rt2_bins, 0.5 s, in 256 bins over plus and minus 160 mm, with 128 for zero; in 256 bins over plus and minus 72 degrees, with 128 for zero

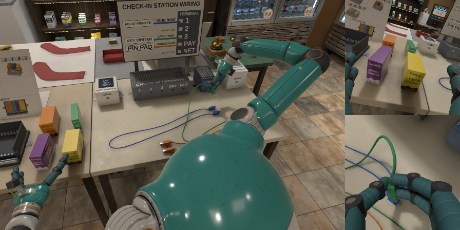R 387 -442 103, 21 37 -91, 30 -91 -30, 4, tips 0 -26 150, 12 -7 136, -12 -3 139. L 433 330 138, 87 -48 -11, -45 -87 21, 126, tips 0 75 145, 12 -74 147, -12 -74 147. Base. Camera -123 312 721, 53 -51 -67, -68 -74 3

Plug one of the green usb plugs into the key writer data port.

0 162 161 141 130 111 98 255 128 128 128 128 128 128 128 128 128 128 128 128 128 128 128 0 128 128 128 128 128 128 128 128 128 128 128 128
